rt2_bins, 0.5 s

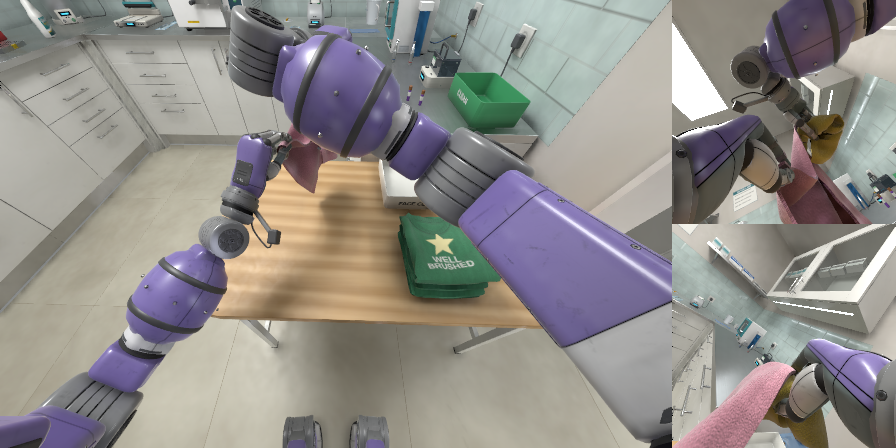R 662 -8 1133, 51 -33 -79, 67 -43 61, 6, tips 15 32 123, 16 60 124, 6 45 62, -10 43 56. L 577 101 1052, 91 -39 -17, -15 8 -99, 0, tips 16 -39 123, 17 -54 124, 7 -45 63, -10 -43 56. Base. Head 0 52. Camera 161 0 1310, 62 0 -78, 0 -100 0

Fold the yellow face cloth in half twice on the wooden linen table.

0 136 125 108 136 139 121 255 128 128 128 128 128 128 128 128 128 128 128 128 144 160 135 141 162 98 255 128 128 128 128 128 128 128 128 128 128 128 128 128 128 128 128 128
